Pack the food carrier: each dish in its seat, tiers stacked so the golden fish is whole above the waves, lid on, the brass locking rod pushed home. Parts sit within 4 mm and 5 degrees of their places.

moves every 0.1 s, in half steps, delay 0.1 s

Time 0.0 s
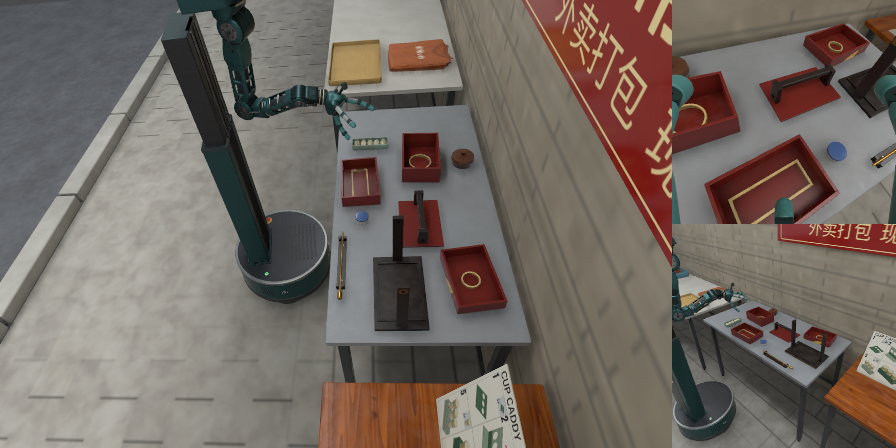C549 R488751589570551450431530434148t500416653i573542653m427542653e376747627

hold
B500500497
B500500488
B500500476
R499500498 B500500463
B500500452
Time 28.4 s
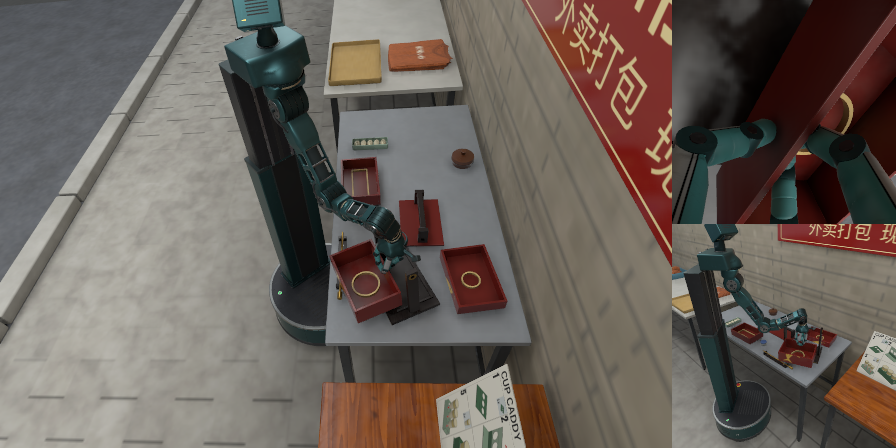C549 R504801455474596488410472466001t500484650i505503651m495503651e463762505

R513498506
R529498511
R540500517
R548502520
R550502520498500500500
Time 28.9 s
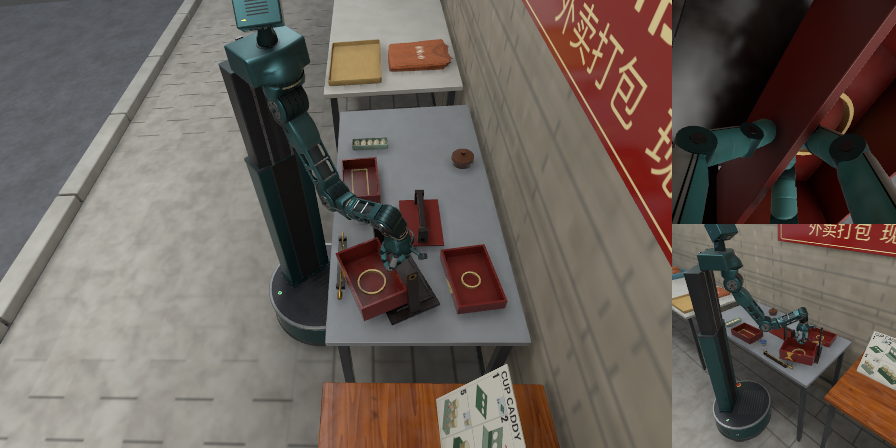C549 R510802457474596488410471466002t500484650i505503651m495503651e466761505

R550500520
R550500520
R550500520
R548502520
R542504519
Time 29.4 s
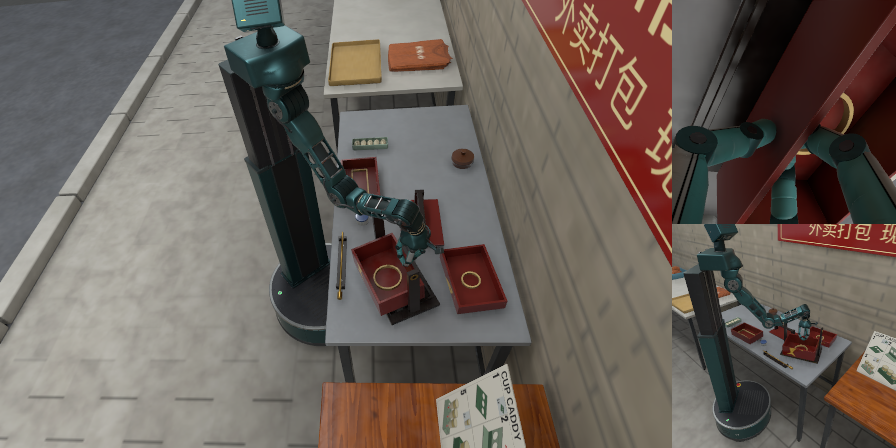C549 R524803462475596487410472466001t500484650i505503651m495503651e474758505

R536502516
R529500511
R515498506
hold
hold
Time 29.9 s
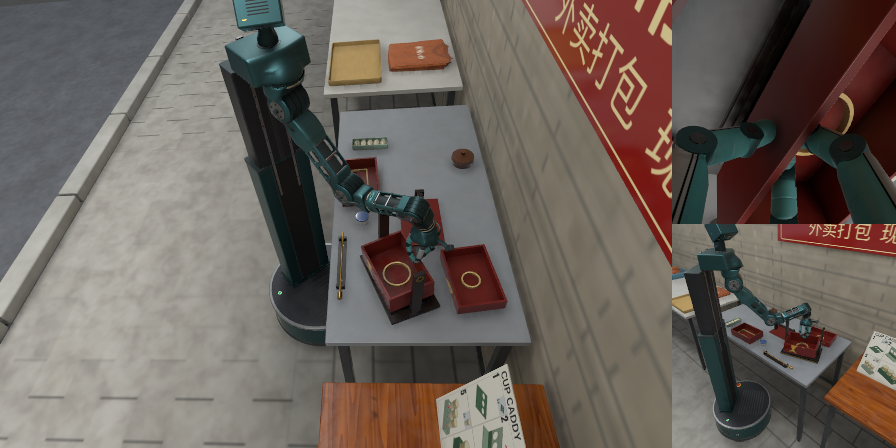C549 R531804465474596487410472466001t500484650i505503651m495503651e478756506

R498498500
R500500500e498494500
Re498484502
Re498476502
Re498472502
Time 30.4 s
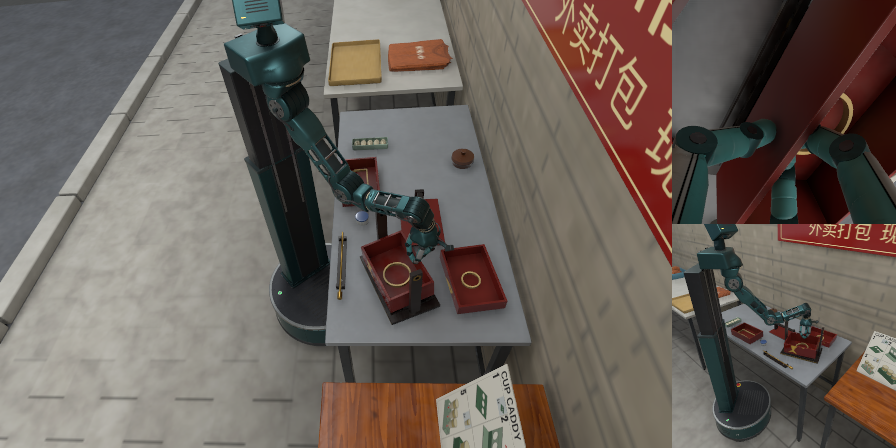C549 R531804465475596487410472466002t500484650i505503651m495503651e478754506

Re498470502
R500496502e498474502
R500494502e500482502
R500496500e500492500
Re500496500
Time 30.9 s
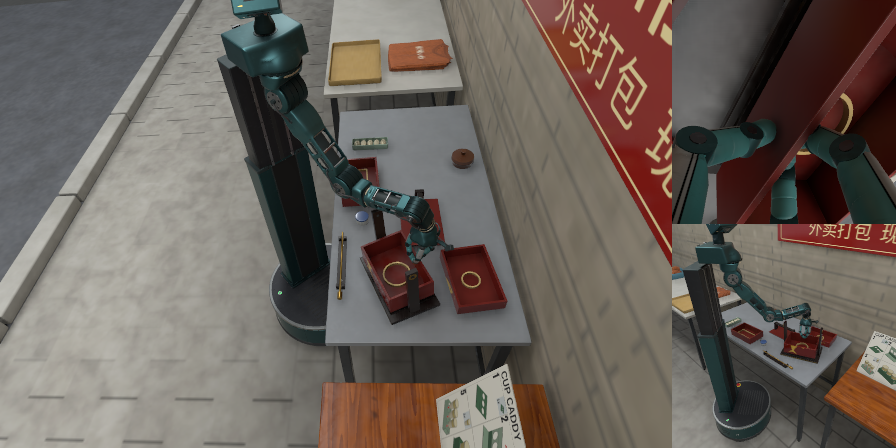C549 R531804465475596487410472466002t500484650i505503651m495503651e477748506

hold
hold
hold
R500498500
R502500498500504502500
R504504498
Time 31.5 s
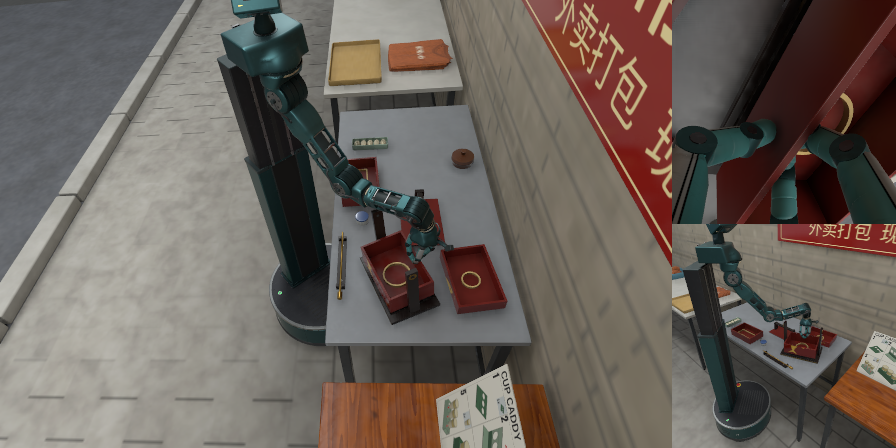C549 R531804465475596487410472466001t500484650i505503651m495503651e477748506

R502506498
R502508500
R500508500
R500506502
R500504500
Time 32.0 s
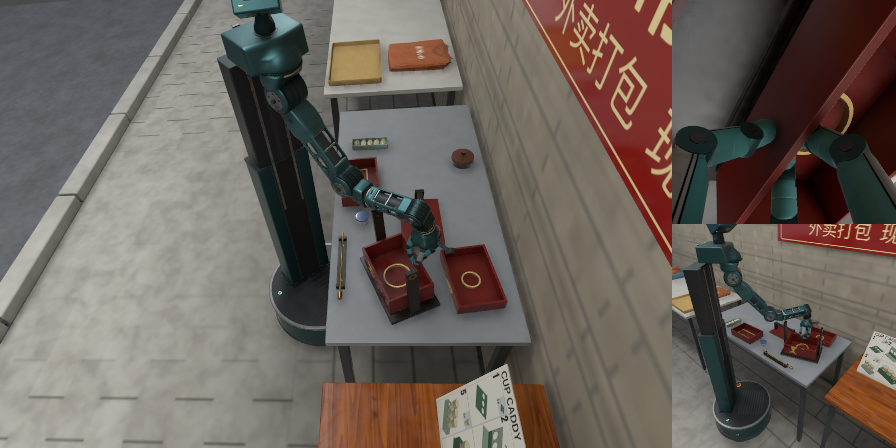C549 R532806465474596488410472468001t500484650i505503651m495503651e478747506

R500504500
hold
hold
hold
R496500504
R493500505
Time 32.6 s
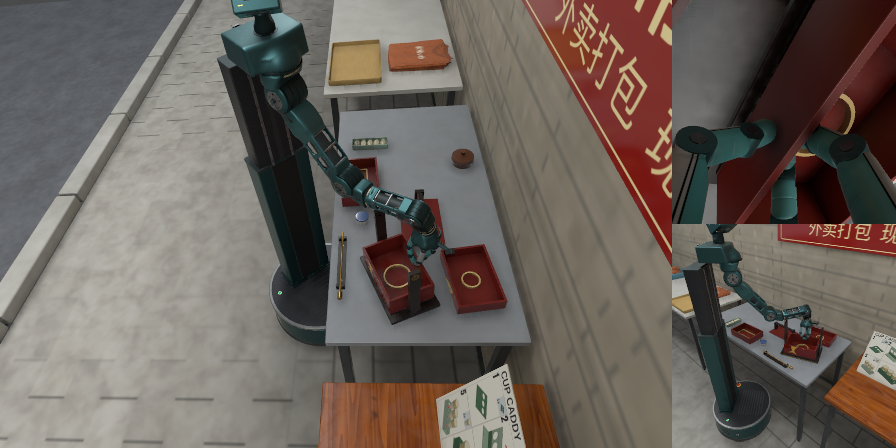C549 R532807465474596488410472468001t500484650i505503651m495503651e478747506

R492500503
R492500499
R490500499
R486500496
R484500496
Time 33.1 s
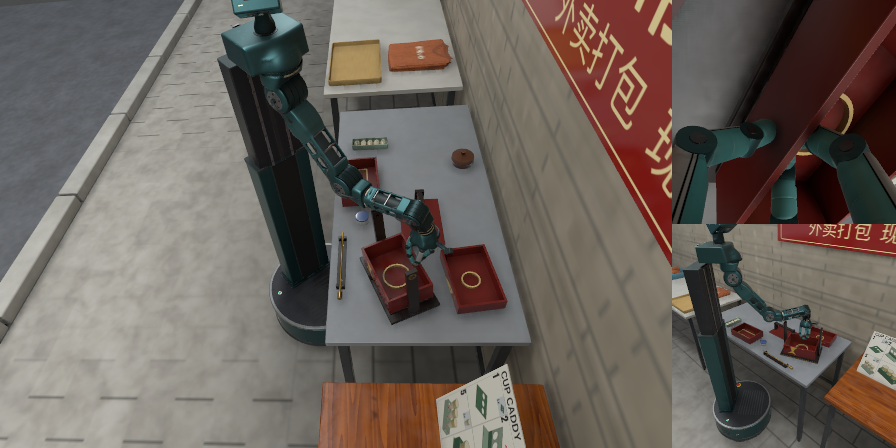C549 R531807465475596488410472467001t500484650i505503651m495503651e477748507

R485500494
R485502494
R487502494
hold
hold
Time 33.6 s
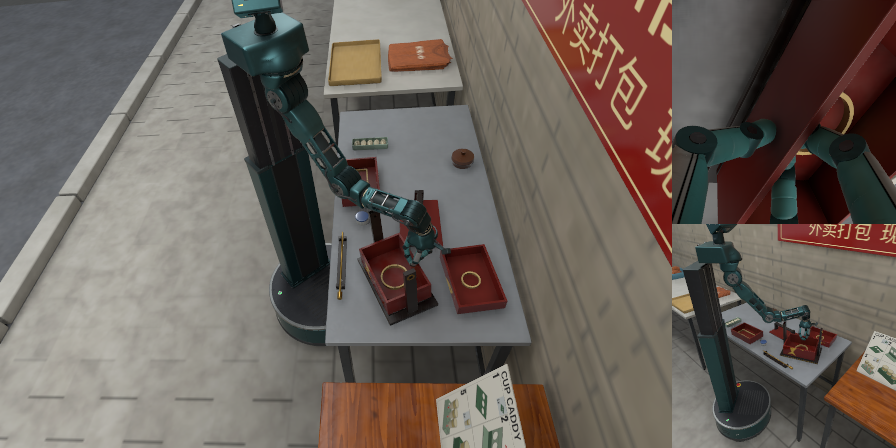C549 R529807465475596488410472467001t500484650i505503651m495503651e476749507

hold
R491502493
R489502491
R485502486
R486502484
R484502482
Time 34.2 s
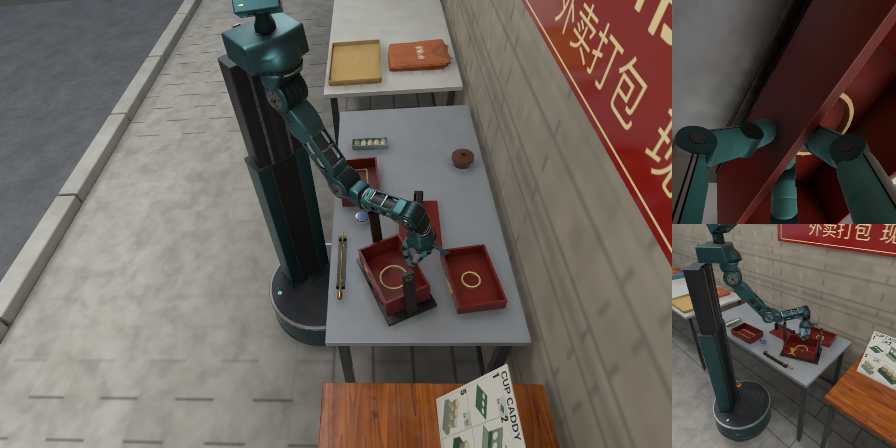C549 R528807464475596488410472467001t500484650i505503651m495503651e475749506

R486502482
R486502482
R488502485
R488502485
R489502487
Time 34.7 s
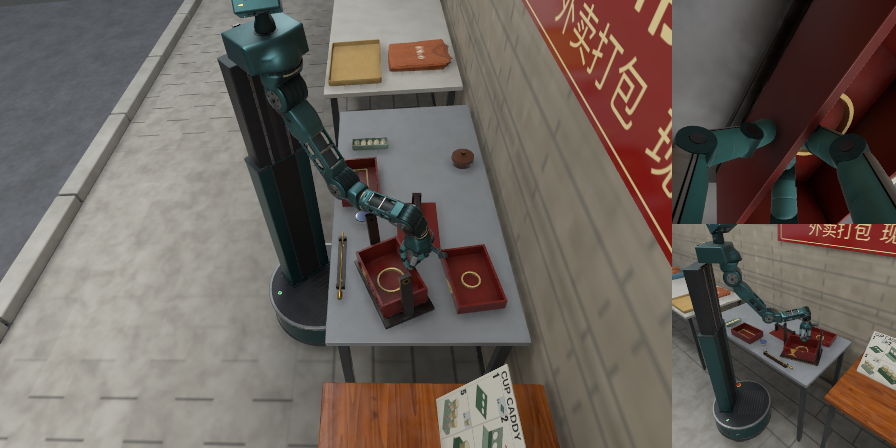C549 R526807461475596488410472467001t500484650i505503651m495503651e474749505

hold
R493502491
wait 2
R495498493
R495494493
R495494491
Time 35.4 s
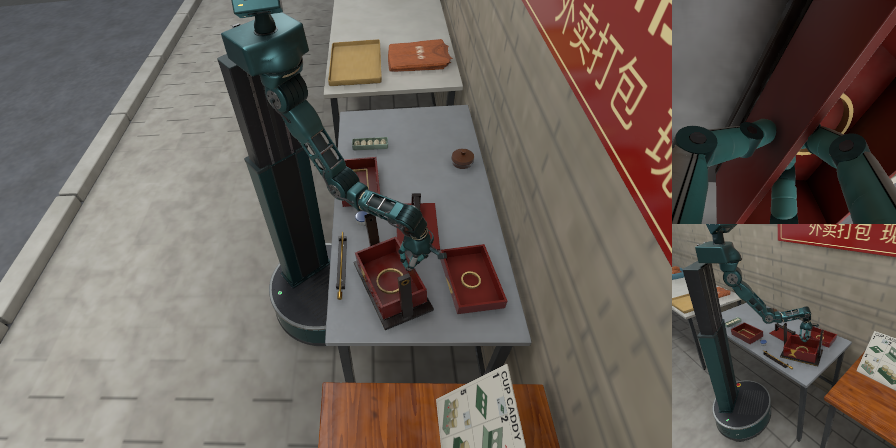C549 R525807460475596488410472467001t500484650i505503651m495503651e474749505

R493496487
R492498483
R488498481
R489498477
R489498477
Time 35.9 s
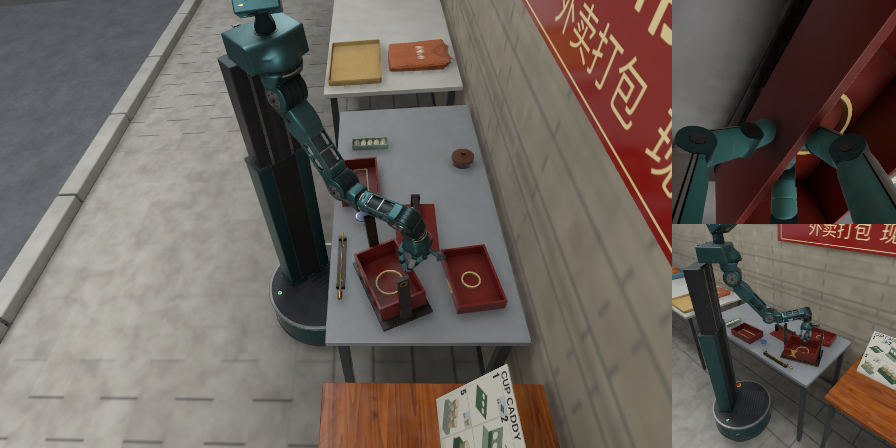C549 R524807458475596488410472467002t500484650i505503651m495503651e474748504

R491498477
R492498481
R494498485
hold
hold
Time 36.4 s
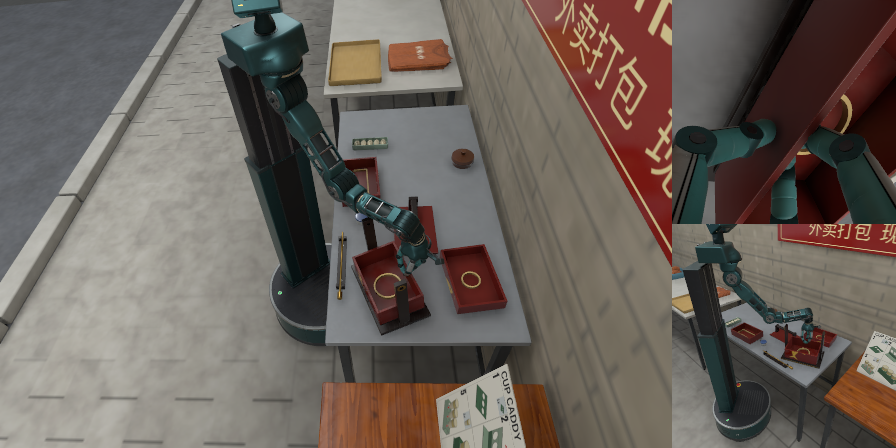C549 R523807455475596489410472468002t500484650i505503651m495503651e474747502

hold
R497490494
R497482494
R497468494
R498458496498500504500
R498450498
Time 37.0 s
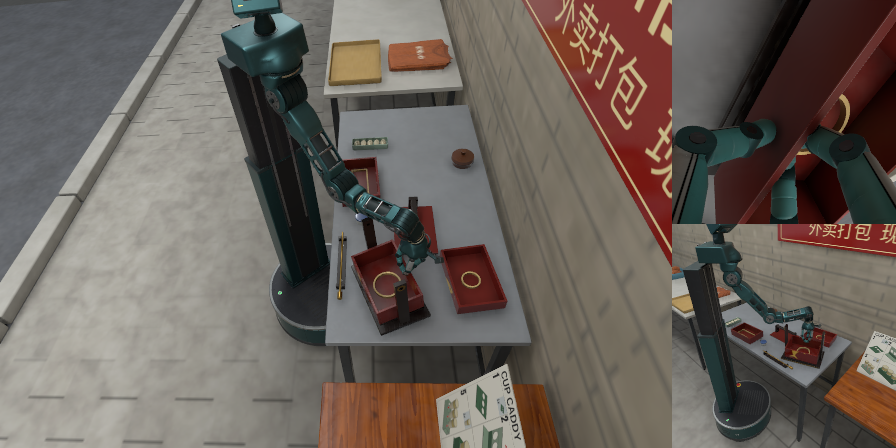C549 R522804454475596489409472468002t500484650i505503651m495503651e473747501

R500450502
R498454500500498504500
R500462500
R502474498499500506500
R508484497501500508500
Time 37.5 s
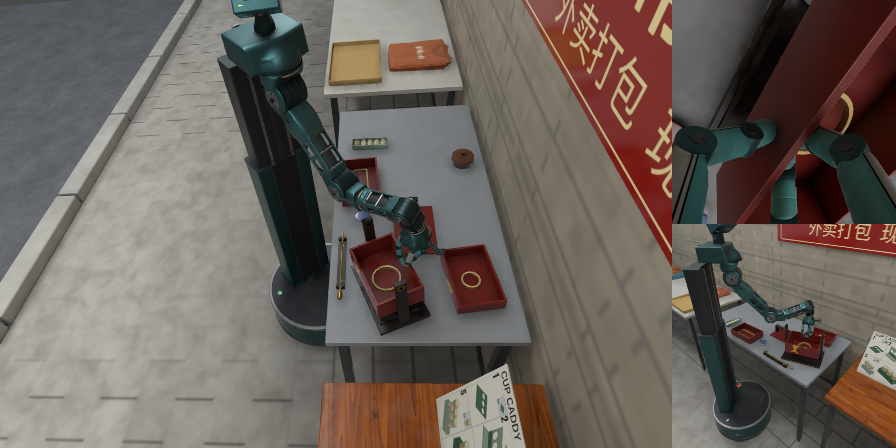C549 R522792454474596488410471467002t500484650i505503651m495503651e475746500

R513494493503500510500
R515498492505500513500
R515500492505500513500
R513498493503500510500
R509498491
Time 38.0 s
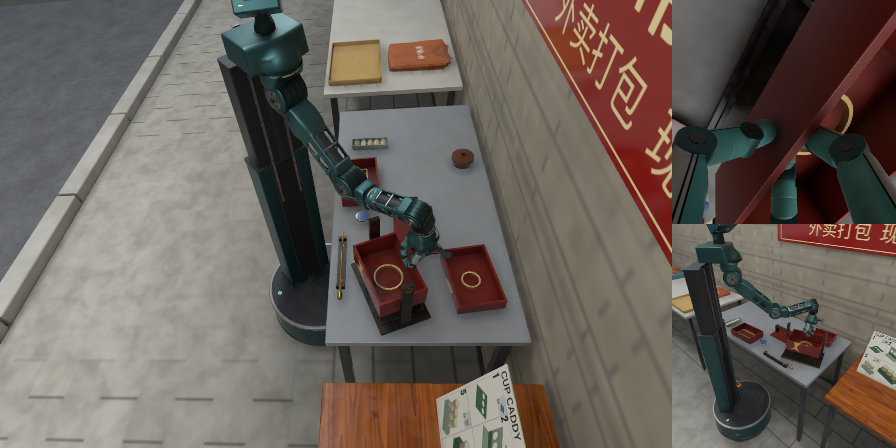C549 R525791452465593492413464466002t500484650i505503651m495503651e481739496

R506496487
R504496482
R504496480
R504496482
R502498484
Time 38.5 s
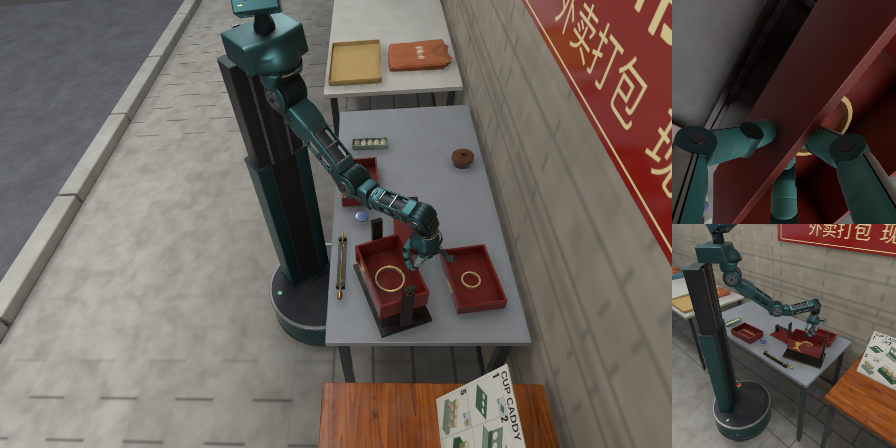C549 R526791450464593492413463466002t500484650i505503651m495503651e484735493

R502496486
R501496488
hold
hold
hold
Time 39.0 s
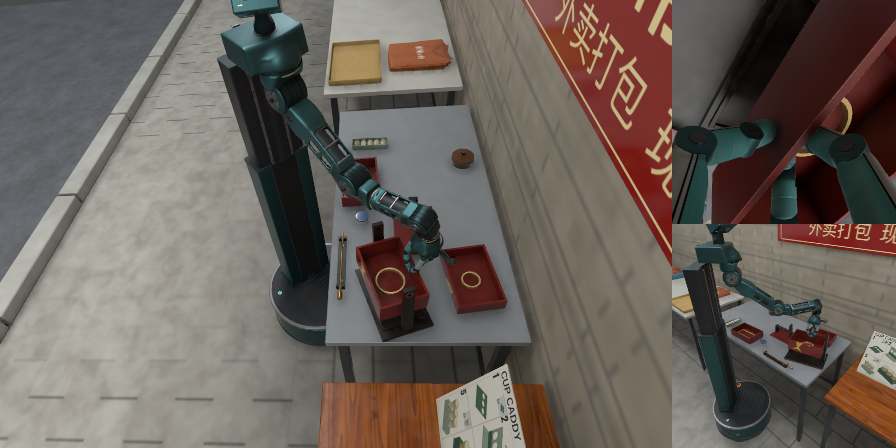C549 R526791447464593492413463467002t500484650i505503651m495503651e484733492

R502500498496496500500
R504504502492496497500
R505510507493498495500
R505516507493498495500
R504522504
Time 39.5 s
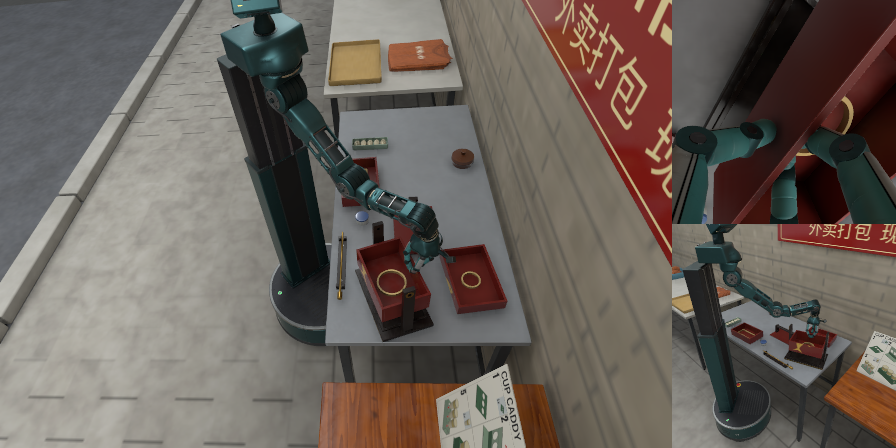C549 R527793448466594489412465467001t500484650i505503651m495503651e483736494

R502526502
R502524502
R502520500
R500510500
hold
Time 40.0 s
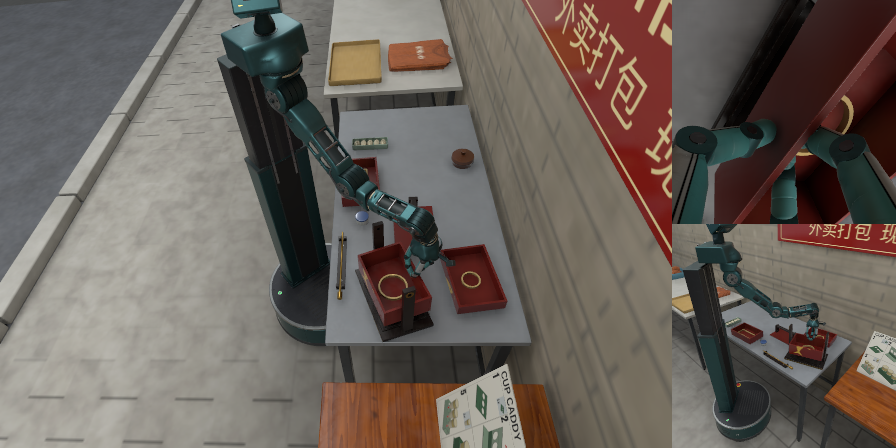C549 R528800449468594487412465467002t500484650i505503651m495503651e482738495

hold
hold
R500502500
R500514500e502516500
R500526500e502530500
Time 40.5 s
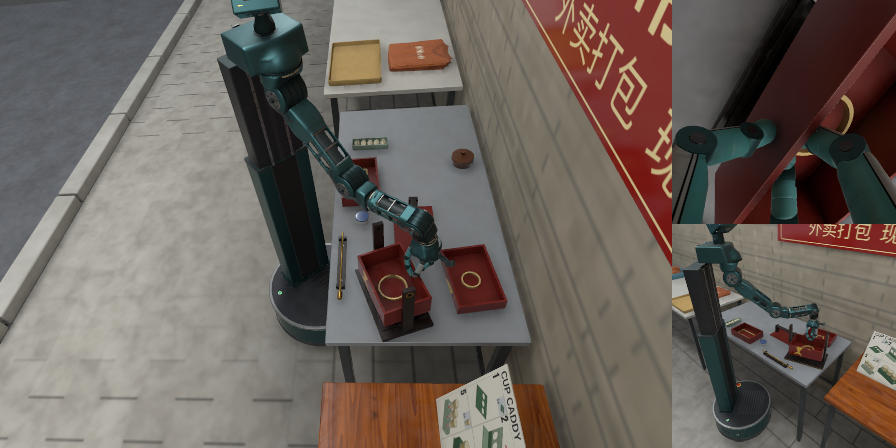C549 R528801449468594487412465467001t500484650i505503651m495503651e482738496

R500528500e502534500
R502518500e502520500
hold
hold
hold
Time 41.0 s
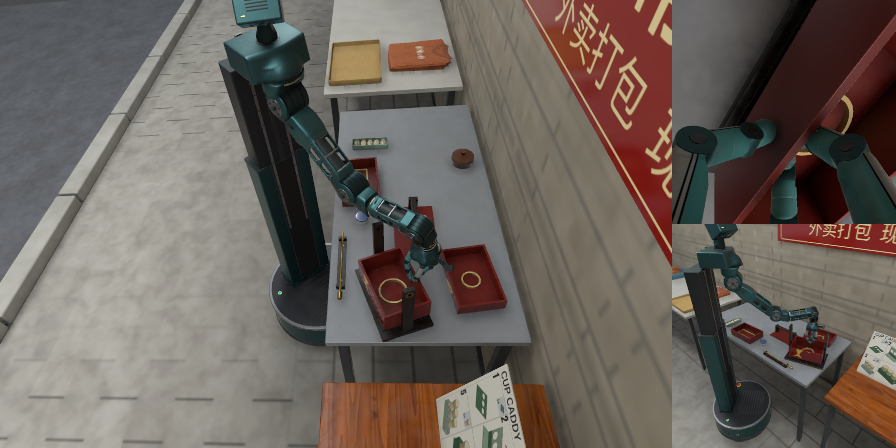C549 R528806449468594487412465467002t500484650i505503651m495503651e482745496

hold
hold
R500500500500502504500
R500502500500506504500
R500504502498506504500
R498506502
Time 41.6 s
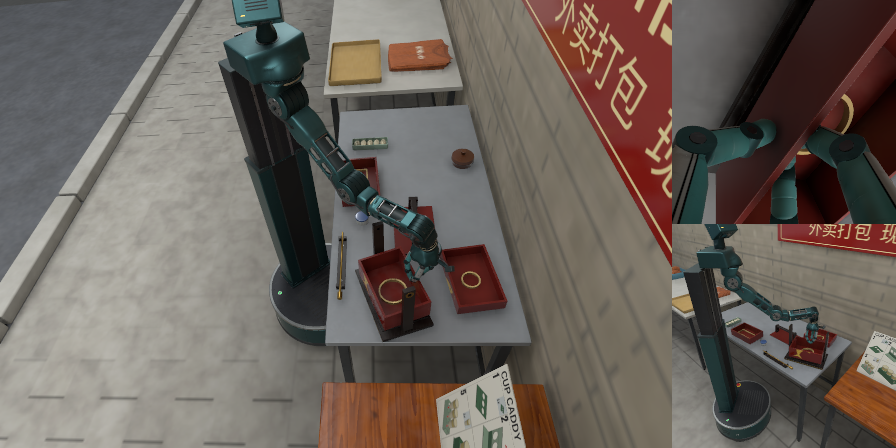C549 R528807449467594487412465469002t500484650i505503651m495503651e483744495

R498508502500502502500
R500508502
R500506502
R500506502
R500506500
